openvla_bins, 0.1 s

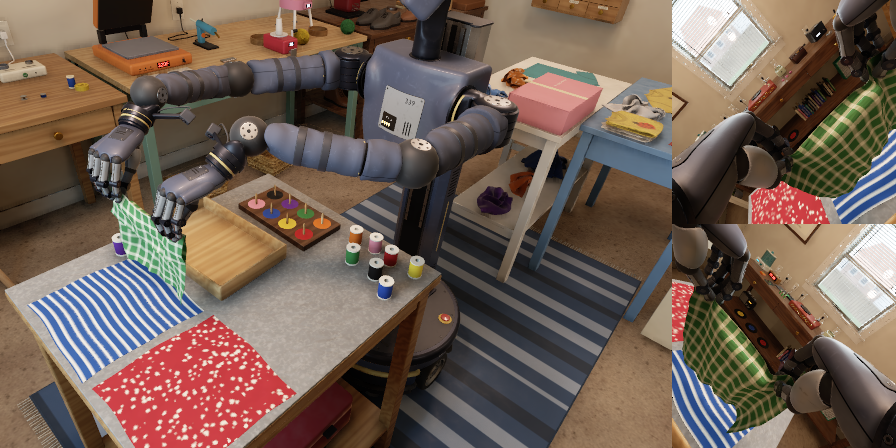R -433 -59 955, -19 93 30, -20 27 -94, 0, tips 16 45 122, 21 58 125, 4 54 124, -13 52 122, -27 54 109. L -298 10 872, -29 90 34, 73 -2 68, 0, tips 16 -46 121, 21 -58 125, 4 -56 124, -13 -53 122, -28 -55 109. Base. Camera 1525, 7 -80 -59

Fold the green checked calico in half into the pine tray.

127 132 130 128 128 128 0 128 128 128 128 128 128 128 128 128 128 128 128 128 128 128 126 132 130 128 128 128 0 128 128 128 128 128 128 128 128 128 128 128 128 128 128 128 128 128 128
